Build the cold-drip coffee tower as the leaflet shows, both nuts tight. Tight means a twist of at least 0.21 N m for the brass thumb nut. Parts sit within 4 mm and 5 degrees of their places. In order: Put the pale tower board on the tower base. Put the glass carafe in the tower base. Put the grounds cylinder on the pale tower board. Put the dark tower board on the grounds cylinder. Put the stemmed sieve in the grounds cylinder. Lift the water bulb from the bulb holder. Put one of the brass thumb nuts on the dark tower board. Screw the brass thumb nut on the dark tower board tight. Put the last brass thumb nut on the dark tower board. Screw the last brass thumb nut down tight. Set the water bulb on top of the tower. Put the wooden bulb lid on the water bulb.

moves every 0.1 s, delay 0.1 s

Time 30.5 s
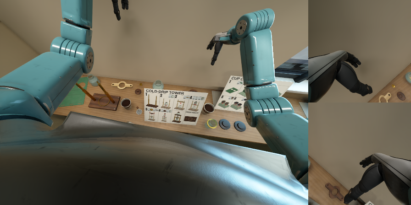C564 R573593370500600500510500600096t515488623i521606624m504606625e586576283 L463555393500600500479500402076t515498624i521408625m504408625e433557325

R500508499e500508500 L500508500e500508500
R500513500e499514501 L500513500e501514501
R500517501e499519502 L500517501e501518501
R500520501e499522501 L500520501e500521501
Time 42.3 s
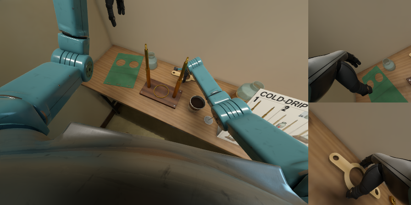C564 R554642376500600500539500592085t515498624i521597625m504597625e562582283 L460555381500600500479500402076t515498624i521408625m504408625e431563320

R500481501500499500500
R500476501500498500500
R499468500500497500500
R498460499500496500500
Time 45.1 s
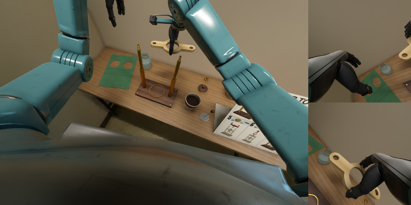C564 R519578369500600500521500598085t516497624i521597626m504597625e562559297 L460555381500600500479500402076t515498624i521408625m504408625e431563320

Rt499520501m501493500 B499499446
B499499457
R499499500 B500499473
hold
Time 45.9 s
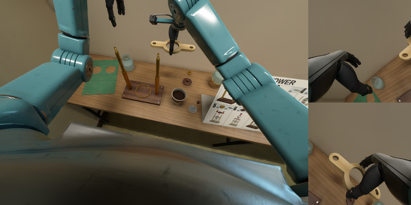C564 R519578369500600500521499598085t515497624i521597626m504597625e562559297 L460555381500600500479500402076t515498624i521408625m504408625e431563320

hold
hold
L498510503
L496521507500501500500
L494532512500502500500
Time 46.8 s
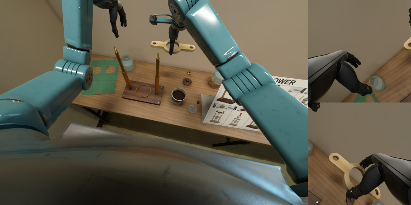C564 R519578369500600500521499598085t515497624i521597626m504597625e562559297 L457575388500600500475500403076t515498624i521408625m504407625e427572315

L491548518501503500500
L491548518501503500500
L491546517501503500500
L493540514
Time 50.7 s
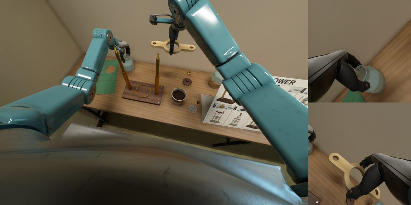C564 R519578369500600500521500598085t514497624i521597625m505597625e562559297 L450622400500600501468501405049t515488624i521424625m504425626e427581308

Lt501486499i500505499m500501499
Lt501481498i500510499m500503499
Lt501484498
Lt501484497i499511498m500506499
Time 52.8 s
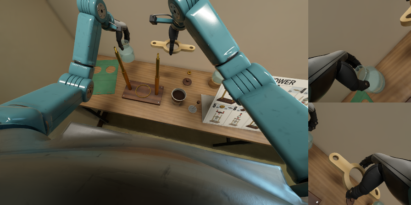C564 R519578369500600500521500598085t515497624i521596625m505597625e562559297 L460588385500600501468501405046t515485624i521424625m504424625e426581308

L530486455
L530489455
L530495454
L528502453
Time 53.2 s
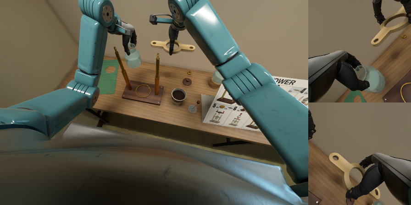C564 R519578369500600500521500598085t515497624i521596625m505597625e562559297 L472583366500600502468502405046t515485624i521424625m504424626e431586304

L524515455
L519527460
L511540470
L505546479
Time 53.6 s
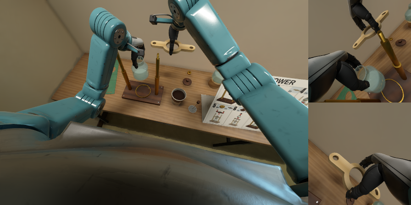C564 R519578369500600500521500598085t515497624i521596625m505597625e562559297 L481590349500600501468501405046t515485624i521424625m504424626e432595293

L500542487
L499534493
L498525497
L498518498
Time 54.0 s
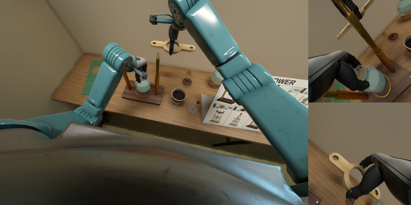C564 R519578369500600500521500598085t515497624i521596625m505597625e562559297 L481607344500600501468500405046t515485624i521424625m504424626e427601282

L498511499
L499507500
L500503500
L500501500
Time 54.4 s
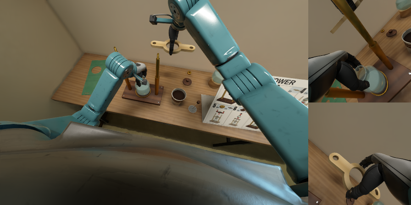C564 R519578369500600500521500598085t515497624i521596625m505597625e562559297 L480612344500600501468501405046t515485624i521424625m504424626e426601280

hold
hold
hold
L500501500
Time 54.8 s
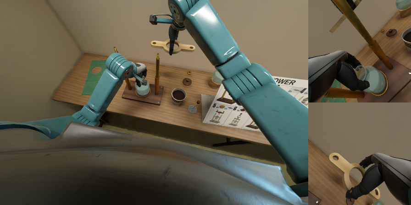C564 R519578369500600500521500598085t515497624i521596625m505597625e562559297 L480612344500600501468501405046t515485624i521424625m504424626e426602280

L500503501
L499506501
L499509500
L500508500
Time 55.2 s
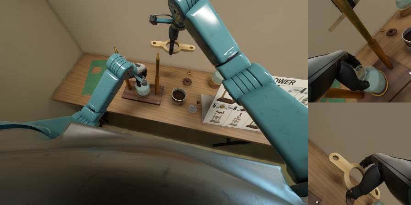C564 R519578369500600500521500598085t515497624i521596625m505597625e562559297 L480614344500600500468500405046t515485624i521424625m504424626e425602279

L501506500501500500500
L500504500
L500504500
hold
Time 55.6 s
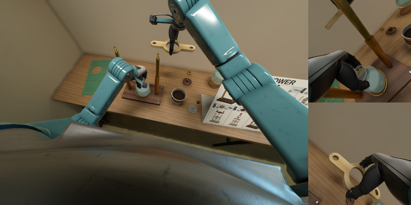C564 R519578369500600500521500598085t515497624i521596625m505597625e562559297 L480617344500600501468501405046t515485624i521424625m504424626e424602277

hold
hold
R492495497e498494502 Lt501492499i500505499m500503499
R483489494e496486505 Lt499500500i500501500m500501500
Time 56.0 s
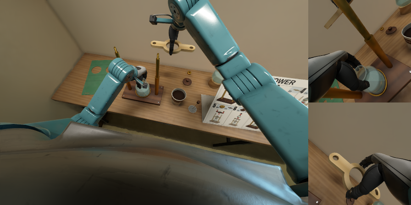C564 R518577369500600500521500598085t515497624i521596625m505597625e561558297 L480617344500600501468501405046t515485624i521424625m504424626e424602277

R473483491e492478507 L499495500t500501500i500499500m500499500
R468481489e488473508 L499489500t500501500i500498500m500498500
R464478487e484468508 L500482500t500501500i500498500m500497500
R462476485e482464507 L500477498t500502500i500497500m500497500
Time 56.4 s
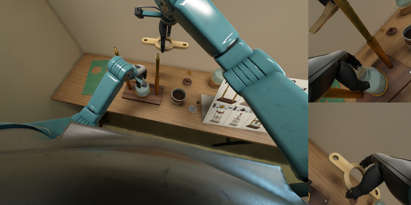C564 R506570364501600501521499598085t515497624i521596625m505597625e557547300 L480613344500600501468501405050t515487625i521422625m504422626e425602279

R461476484e480461505 L499469493t500508500i500492500m500492500
R461477482e478461502 L495467486t500512500i500487500m500487500
R462480479500501500500e476463499 L488476475i500489500
R464484476e480466496 L479491465
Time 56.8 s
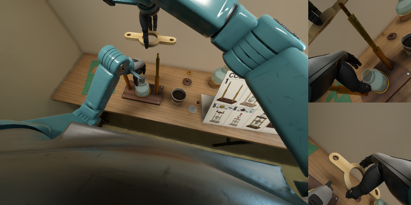C564 R489560357501600501522499598085t515497624i521596625m505597625e547531301 L478601338500600502468502405073t515497625i521410625m504410626e426601282

R472491476e486475496 L471507465499500500500
R481498478e493484497 L466518471
R490503482e497492499 L462525482
R495505486e500496500 L459527490
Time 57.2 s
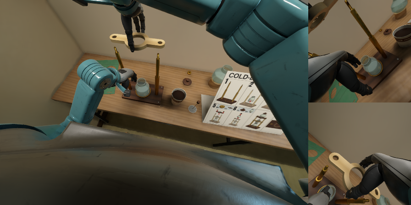C564 R480559348501600501522499598085t515497624i521596625m505597625e543523300 L464607326500600501468501405077t515499625i521408625m504408626e411602266

R497504491e501496500 L457525495
R498503495e502494499 L455522499
R500502497e503494499 L455521504
Re502493499 L456519508
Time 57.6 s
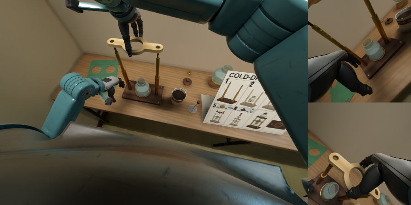C564 R479560345501600501522499598085t515497624i521596625m505597625e544521300 L446617326500600501468501405077t515499625i521408625m504408626e396595250

L463516508
L471511507
L478508505
L484505503
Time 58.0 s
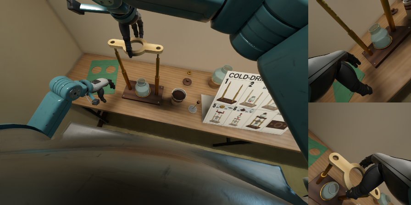C564 R479560345501600501522499598085t515497624i521596625m505597625e544520300 L433622329500600501468501405077t515499625i521408625m504408626e389590245

L489503502
L493502501
hold
L499501500
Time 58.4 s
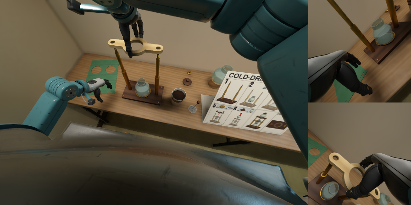C564 R479560345501600501522499598085t515497624i521596625m505597625e544520300 L429623329500600501468501405077t515499625i521408625m504408626e388589244

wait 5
R499499500
hold
hold
hold
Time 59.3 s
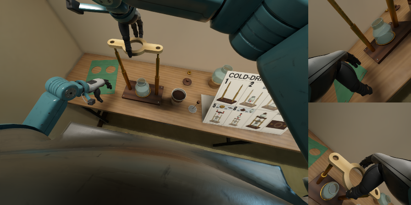C564 R479560345501600501522499598085t515497624i521596625m505597625e544520300 L429623329500600501468501405077t515499625i521408625m504408626e388589244

R500501500500501500500
R500502499500502500500e499496499
R500503498500502500500e499495499
R500502499e500494499
R500503500e501496499
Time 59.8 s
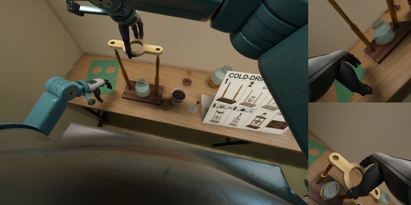C564 R479561344501600501524499597085t515497624i521596625m505597625e544519300 L429623330500600501468501405077t515499625i521408625m504408626e388589244

R500504501
R500506500
R500507500
R500506500
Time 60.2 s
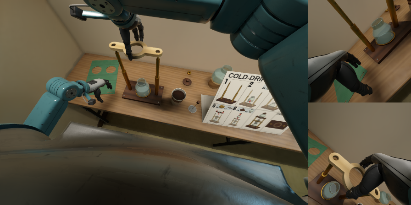C564 R479564345501600501524499597085t515497624i521596625m505597625e544520300 L429624330500600501468501405077t515499625i521408625m504408626e388589244

R500505500
R500505500
R500506500
R500506500
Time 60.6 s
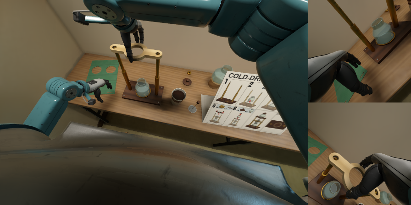C564 R479566345501600501524499597085t515497624i521596625m505597625e544521300 L429623330500600501468501405077t515499625i521408625m504408626e388589244

R500506500
R500506499
R500506499
R500505500
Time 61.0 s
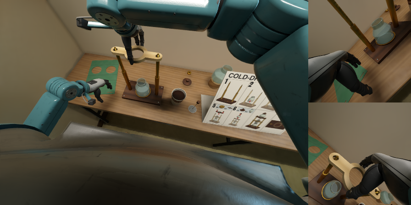C564 R479569344501600501524499597085t515497624i521596625m505597625e544522300 L429623330500600501468501405077t515499625i521408625m504408626e388589244

R500505500
R499505500
hold
hold
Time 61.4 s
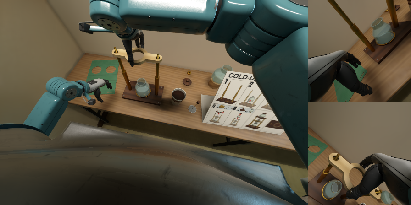C564 R479571344501600501524499597085t515497624i521596625m505597625e544523300 L429623330500600501468501405077t515499625i521408625m504408626e388589244

hold
R500506500
R500514500t503520501
R499522500
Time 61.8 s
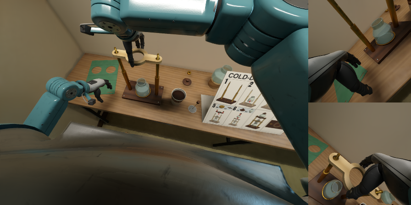C564 R479573345501600501524499597085t515497624i521596625m504597625e544525301 L429623330500600501468501405077t515499625i521408625m504408626e388589244

R499527500
R499531500e498523502
R499534500e499527501
R499530500e499527500
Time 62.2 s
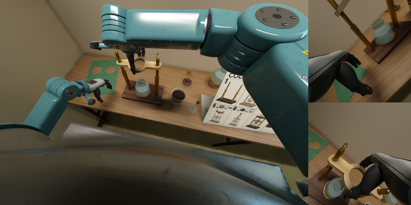C564 R479585344501600501524499597085t516497624i521596625m505597625e544533301 L429623329500600501468501405077t515499625i521408625m504408626e388589244

R500525500e499525499
R502521500
R503519500t498517501m499499500 L500500501499500500500
R503518500t498518501i499488502
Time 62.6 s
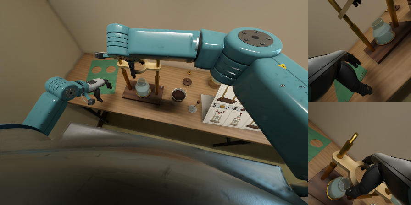C564 R478591345500600502524499597078t519500624i521596625m505591625e543539301 L429623330500600501468501405077t515499625i521408625m504408626e388589244

R504517500
R504515500
R505515500e502512499
Re502512499
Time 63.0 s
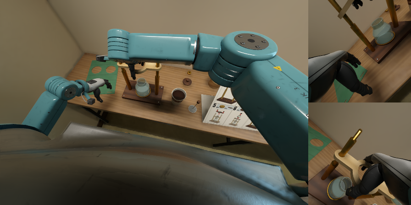C564 R478593345500600502524498597079t518501624i521599624m504591625e543541301 L429623330500600500468500405077t515499625i521408625m504408626e388589245

hold
hold
R505509500
R505505500
R505501501
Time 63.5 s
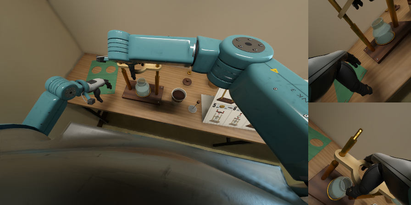C564 R478593345500600502524498597079t518501624i522599624m504591625e543542300 L429623330500600500468500405077t515499625i521408625m504408626e388589244

R505498501
R505495501
R505493501
R505492501
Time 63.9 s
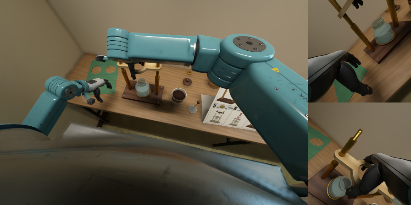C564 R478592344501600501524499597079t519501624i522599624m504591625e543541300 L429623329500600500468500405077t515499625i521408625m504408626e388589244

R504491501 L501500499
R504492501500501501500
hold
hold
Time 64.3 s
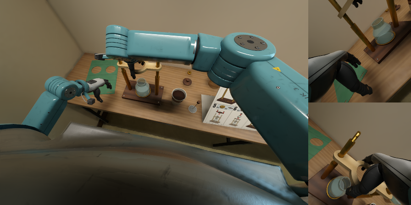C564 R478591344501600500524500597078t519502624i522598625m504591625e543541300 L429623329500600500468500405077t515499625i521408625m504408626e388589244

R505493500t497521500i498483502m500498500
R506490500t498531499i498477502m500495500
R507487500t498532498i498476502
R507486500t497530498i498476502m500495500
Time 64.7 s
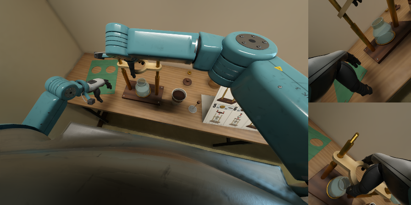C564 R478589343501600500524500597075t520505625i523598625m504590625e544540300 L429623329500600500468500405077t515499625i521408625m504408626e388589244

R508485501t497530498
R508482501
R508480501
R508481501
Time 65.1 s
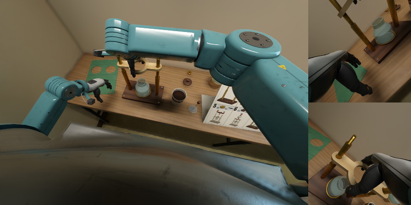C564 R479587343501600499523501597077t521503625i524597625m504591626e545539300 L429623329500600500468500405077t515499625i521408625m504408626e388589243

R507482501
R507481500
hold
hold
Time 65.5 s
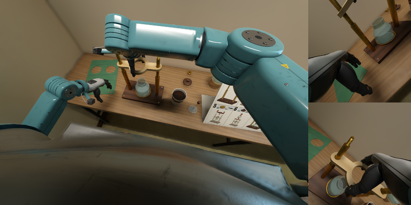C565 R479587343500600498523502597078t521502625i524597625m504592626e545539300 L429623329500600500468500405077t515499625i521408625m504408626e388589243

hold
R505488501502501500500
R504492501501501500500
R504495501499501501500
R503498502497501501500
